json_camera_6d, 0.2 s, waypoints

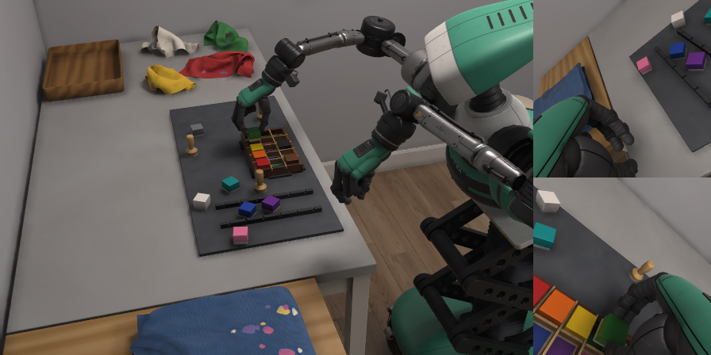R -35 -131 1684, 2 82 57, -98 14 -17, 27, tips 15 26 124, 24 68 125, 7 68 125, -10 42 56, -22 42 51. L 180 36 1315, 6 82 57, 97 -18 16, 15, tips 15 -32 125, 24 -62 126, 6 -62 125, -10 -40 66, -21 -39 59. Base. Camera 1721, -4 -82 -56
{"right": {"position": [-0.035, -0.131, 1.684], "rotation": [0.218, 0.549, -0.807, -0.976, 0.143, -0.166], "gripper": 0.027, "thumb": [0.015, 0.026, 0.124], "index": [0.024, 0.068, 0.125], "middle": [0.007, 0.068, 0.125], "ring": [-0.010, 0.042, 0.056], "little": [-0.022, 0.042, 0.051]}, "left": {"position": [0.180, 0.036, 1.315], "rotation": [-0.232, -0.540, 0.809, 0.971, -0.178, 0.159], "gripper": 0.015, "thumb": [0.015, -0.032, 0.125], "index": [0.024, -0.062, 0.126], "middle": [0.006, -0.062, 0.125], "ring": [-0.010, -0.040, 0.066], "little": [-0.021, -0.039, 0.059]}, "base": [0.000, 0.000, 0.000]}

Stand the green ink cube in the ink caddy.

{"right": {"position": [-0.035, -0.124, 1.689], "rotation": [0.209, 0.544, -0.812, -0.978, 0.135, -0.161], "gripper": 0.012, "thumb": [0.016, 0.038, 0.121], "index": [0.023, 0.061, 0.124], "middle": [0.006, 0.062, 0.123], "ring": [-0.010, 0.042, 0.057], "little": [-0.022, 0.042, 0.051]}, "left": {"position": [0.180, 0.036, 1.315], "rotation": [-0.231, -0.540, 0.809, 0.971, -0.178, 0.159], "gripper": 0.016, "thumb": [0.015, -0.032, 0.124], "index": [0.024, -0.062, 0.126], "middle": [0.006, -0.062, 0.125], "ring": [-0.010, -0.040, 0.065], "little": [-0.021, -0.039, 0.059]}, "base": [0.000, 0.000, 0.000]}
